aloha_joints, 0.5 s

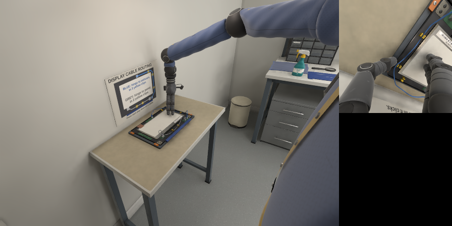R joints 86 34 -117 55 -65 18 -14, 934 -440 851, -5 6 -100, -62 78 8, 76, tips 0 -8 175, 15 91 178, -15 90 178. Torso joints 829. Base. Camera 164 330 1468, 61 -59 -52, -72 -70 -5
[1.508, 0.591, -2.047, 0.961, -1.127, 0.310, -0.236, 0.50, 0.000, -0.008, 0.175, 0.015, 0.091, 0.178, -0.015, 0.090, 0.178, 0.829, 0.000, 0.000, 0.000]

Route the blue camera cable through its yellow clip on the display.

[1.517, 0.593, -2.039, 0.983, -1.135, 0.300, -0.220, 0.50, 0.000, -0.008, 0.175, 0.015, 0.090, 0.179, -0.015, 0.091, 0.179, 0.829, 0.000, 0.000, 0.000]
